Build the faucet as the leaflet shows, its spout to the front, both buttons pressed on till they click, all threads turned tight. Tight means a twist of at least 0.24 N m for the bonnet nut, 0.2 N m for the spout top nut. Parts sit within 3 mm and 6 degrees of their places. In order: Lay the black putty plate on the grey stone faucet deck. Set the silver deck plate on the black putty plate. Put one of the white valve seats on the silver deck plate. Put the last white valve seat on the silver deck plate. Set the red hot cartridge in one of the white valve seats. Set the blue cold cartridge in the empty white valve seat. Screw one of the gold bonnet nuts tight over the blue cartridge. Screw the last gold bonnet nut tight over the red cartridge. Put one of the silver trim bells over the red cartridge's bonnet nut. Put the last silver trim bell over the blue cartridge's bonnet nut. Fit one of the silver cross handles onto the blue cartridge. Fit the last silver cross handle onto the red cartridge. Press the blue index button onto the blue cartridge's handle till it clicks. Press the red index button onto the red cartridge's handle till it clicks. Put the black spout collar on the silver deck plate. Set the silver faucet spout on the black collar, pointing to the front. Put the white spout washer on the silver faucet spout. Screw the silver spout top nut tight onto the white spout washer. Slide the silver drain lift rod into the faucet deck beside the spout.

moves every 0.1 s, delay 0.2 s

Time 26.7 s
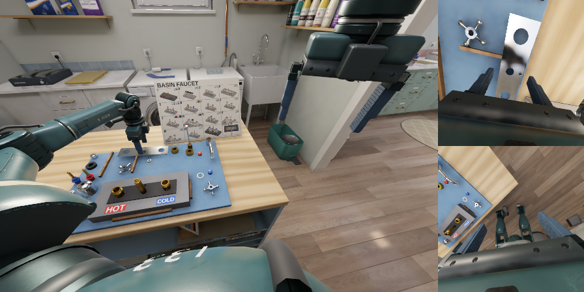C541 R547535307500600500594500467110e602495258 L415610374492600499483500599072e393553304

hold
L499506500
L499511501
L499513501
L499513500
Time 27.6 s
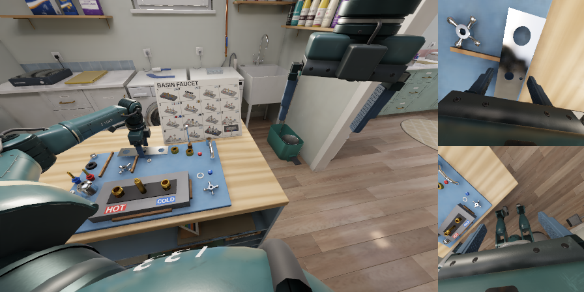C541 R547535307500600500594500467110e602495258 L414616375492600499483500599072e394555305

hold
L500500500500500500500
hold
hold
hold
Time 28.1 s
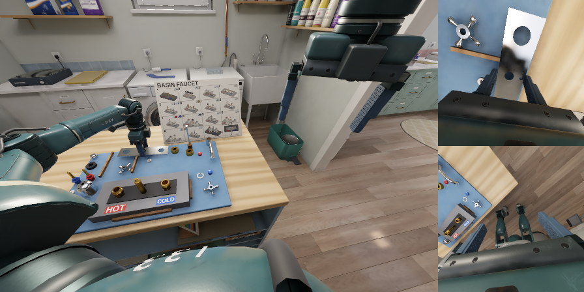C541 R547535307500600500594500467110e602495258 L414616375492600498483500599056e394555305

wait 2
L500493499
L501486496
L506479486501500499500
L512475473
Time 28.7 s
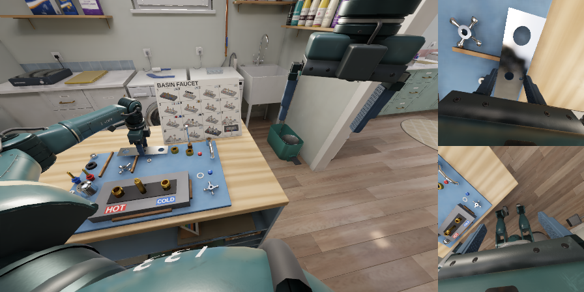C541 R547535307500600500594500467110e602495258 L414614374492600498483500599056e394555304

L517473461500500498500
L520473453500500497500
L521474450
L521473449499500498500
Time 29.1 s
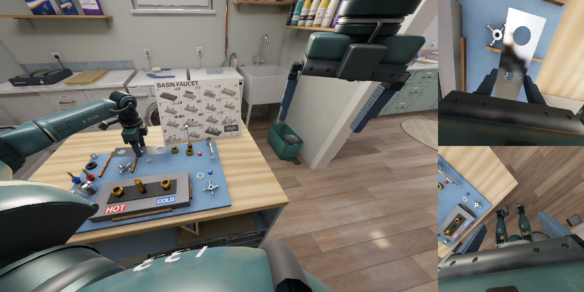C541 R547535307500600500594500467110e602495258 L420604361494600500483499599056e387550298

L522473449499500497500
L522473450500500497500
L521474452500500497500
L519477455
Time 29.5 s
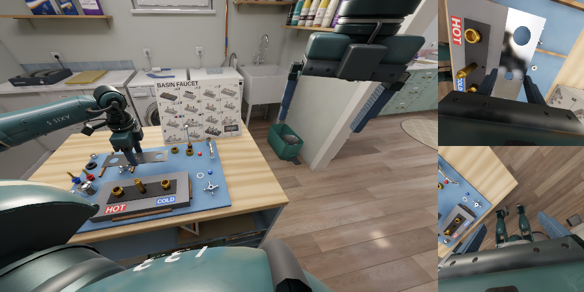C541 R547535307500600500594500467110e602495258 L429593338497600500483500599056e379542286

L516486462499500498500
L511498474
L506507486
L502512495500500499500
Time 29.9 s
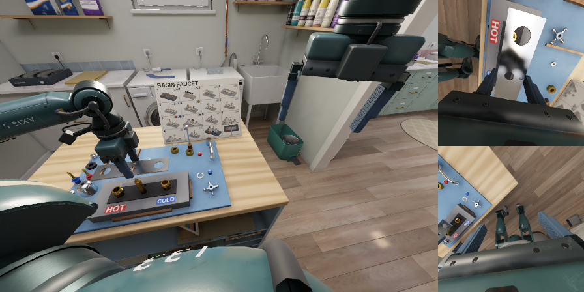C541 R547535307500600500594500467110e601495258 L436585320500600500483500599056e375536278

L501508499
hold
hold
L500500500
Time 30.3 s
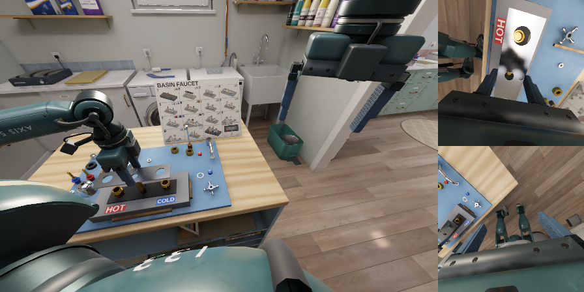C541 R547535307500600500594500467110e602495258 L437589318501600499483501599056e375535276

hold
hold
hold
L500506500
L500513500
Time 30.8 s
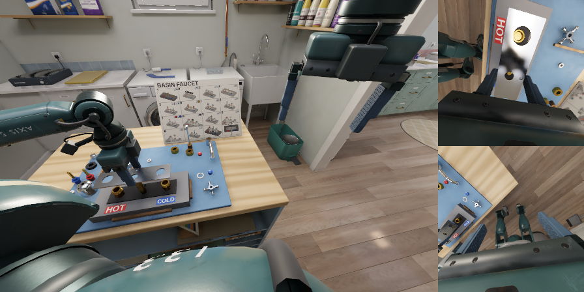C541 R547535307500600500594500467110e602495258 L437589318501600500483501599056e375535276

L500515499
L500515500
L500518500
L500521500
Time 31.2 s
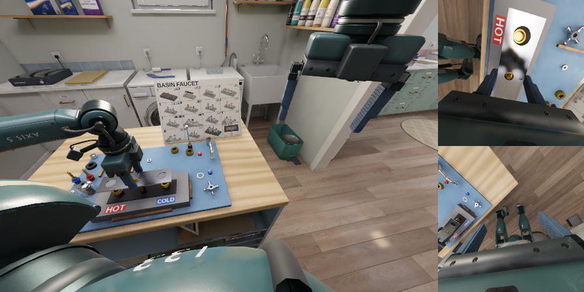C541 R547535307500600500594500467110e602495258 L437595317501600499483501599056e375535276

L500519500
L500516500
L500515500
L500515499
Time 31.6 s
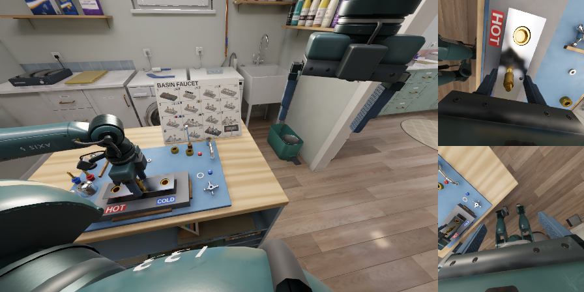C541 R547535307500600500594500467110e602495258 L437604318501600499483501599056e375536277

L500509500
hold
hold
hold
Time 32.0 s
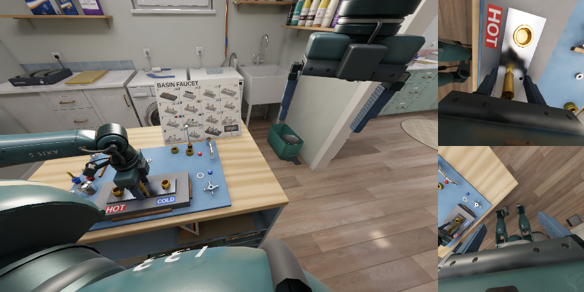C541 R547535307500600500594500467110e602495258 L437609318501600499483501599056e375537278

hold
hold
L501500499
hold
L500500500
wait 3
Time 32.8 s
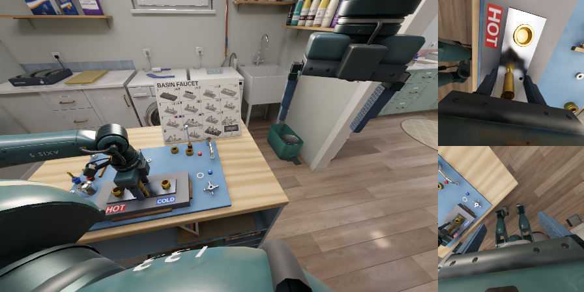C541 R547535307500600500594500467110e602495258 L438609318501600500483501599056e375537278

L500500500500500500510
L500500500500500500509
hold
hold
hold
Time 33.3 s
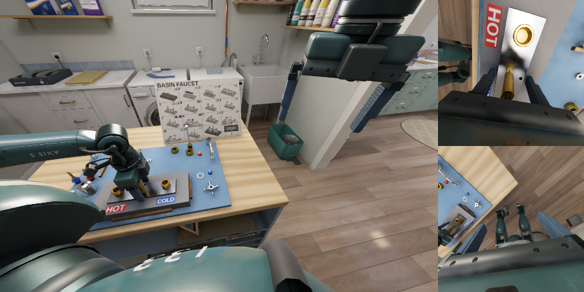C541 R547535307500600500594500467110e602495258 L437609318501600500483501599066e375537278

hold
L500493499
L500483500
L500467500
L500455501500499500469
